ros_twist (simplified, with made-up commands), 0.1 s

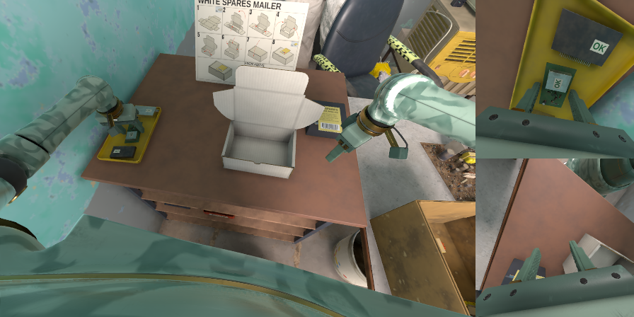R 478 -190 117, -1 14 -99, -72 68 11, 56. L 480 497 17, 16 5 -99, -33 95 -1, 56. Base. Head 13 59. Camera 123 15 584, 50 12 -86, 23 -97 0

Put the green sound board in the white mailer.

right_twist: {linear: {x: 0.000, y: 0.000, z: 0.000}, angular: {x: 0.00, y: 0.00, z: 0.00}}
right_gripper: {position: 0.056}
left_twist: {linear: {x: 0.000, y: 0.000, z: 0.000}, angular: {x: 0.00, y: 0.00, z: 0.00}}
left_gripper: {position: 0.051}
cmd_vel: {linear: {x: 0.000, y: 0.000}, angular: {z: 0.00}}
head: {pan: 0.00, tilt: 0.00}
